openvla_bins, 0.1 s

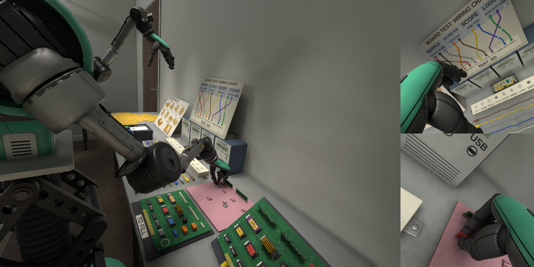R 78 217 836, -8 95 30, 88 -7 47, 0, tips 15 38 124, 16 53 125, 7 44 72, -10 40 63, -21 39 57. L -188 -326 873, -9 95 31, -82 10 -56, 96, tips 15 12 123, 21 -106 124, 4 -106 125, -13 -107 122, -28 -104 102. Base. Camera 478, 9 -95 -31

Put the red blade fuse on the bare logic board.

128 124 126 128 128 128 0 128 128 128 128 128 128 128 128 127 128 128 128 128 128 127 128 128 128 128 128 128 255 128 128 128 128 128 128 128 128 128 128 128 128 128 128 128 128 128 128
